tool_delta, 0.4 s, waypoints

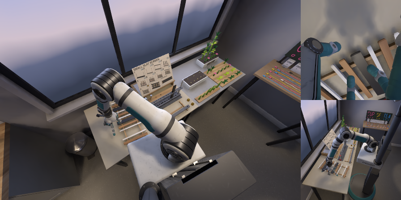R -318 933 381, 1 100 0, 86 -1 51, 71, tips 0 -43 147, 113 -36 129, 25 35 147, -26 35 147, -109 -36 132. Base. Camera 1015, 0 83 55, 100 0 0

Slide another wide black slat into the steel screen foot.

R505487532501501510501t500500500i500500500m500500500r500499500l496499496 B500500500
